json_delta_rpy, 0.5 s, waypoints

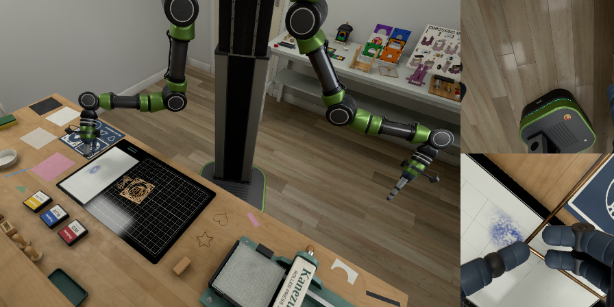R 352 -604 63, 15 -20 -97, -94 -34 -8, 10, tips 0 -15 128, 12 13 131, -12 13 131. L 311 716 87, 1 1 -100, 76 -64 0, 126, tips 0 75 145, 12 -74 147, -12 -74 147. Base. Camera 1044 95 898, -70 -8 -71, -15 99 4

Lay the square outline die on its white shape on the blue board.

{"right": {"position": {"x": -37.4, "y": -45.8, "z": -39.5}, "rotation": {"roll": 11.5, "pitch": 8.6, "yaw": 1.4}, "grip": 0.00, "thumb": {"thumb_x": 0.0, "thumb_y": 7.5, "thumb_z": -4.4}, "index": {"index_x": 0.0, "index_y": -5.5, "index_z": -3.5}, "middle": {"middle_x": 0.0, "middle_y": -4.6, "middle_z": -2.3}}, "left": {"position": {"x": 0.1, "y": -0.9, "z": 0.7}}, "base": {"forward": 0.0, "left": 0.1, "turn_left": 0.0}}
